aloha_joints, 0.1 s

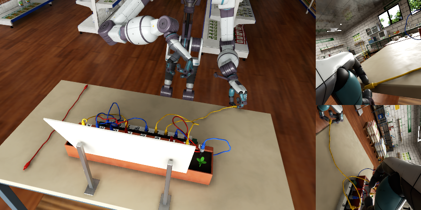R joints 62 31 -56 116 36 -69 -20, 687 27 251, 62 -15 -77, 25 97 1, 12, tips 24 35 133, 26 81 135, 8 54 93. L joints -10 13 5 121 -28 -45 60, 530 385 -8, 52 11 -85, -66 -58 -48, 4, tips 24 -41 133, 26 -77 136, 9 -54 93. Torso joints 552. Base. Camera 1589 101 861, -74 -13 -66, -21 98 4
[-0.175, 0.231, 0.083, 2.105, -0.482, -0.784, 1.046, 0.04, 0.024, -0.041, 0.133, 0.026, -0.077, 0.136, 0.009, -0.054, 0.093, 1.088, 0.537, -0.975, 2.022, 0.621, -1.201, -0.343, 0.10, 0.024, 0.035, 0.133, 0.026, 0.081, 0.135, 0.008, 0.054, 0.093, 0.552, 0.000, 0.000, 0.000]

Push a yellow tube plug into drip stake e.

[-0.172, 0.231, 0.083, 2.100, -0.482, -0.784, 1.045, 0.00, 0.024, -0.043, 0.133, 0.026, -0.073, 0.135, 0.009, -0.054, 0.094, 1.089, 0.536, -0.975, 2.022, 0.622, -1.202, -0.344, 0.11, 0.024, 0.034, 0.133, 0.026, 0.081, 0.135, 0.008, 0.054, 0.093, 0.552, 0.000, 0.000, 0.000]
